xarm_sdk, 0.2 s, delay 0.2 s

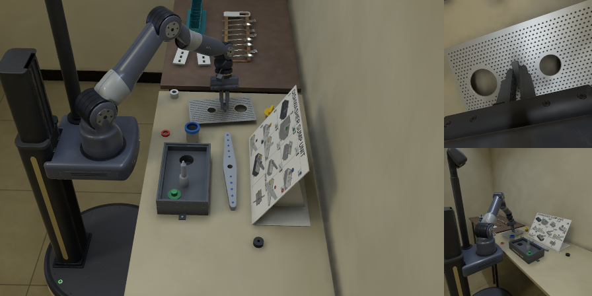R 496 283 42, 5 -36 -93, -99 -13 0, 9. Base. Camera 482 -1328 1332, 0 73 -69, 100 1 2
arm.set_servo_cartesian([496.1, 282.7, 41.8, -179.8, -21.2, -82.5])
arm.set_gripper_position(71)
base.move(0.0, 0.0, 0.0)

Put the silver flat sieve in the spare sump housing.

arm.set_servo_cartesian([488.2, 259.3, 136.3, -180.3, -21.1, -70.9])
arm.set_gripper_position(0)
base.move(-0.1, 0.0, 0.0)
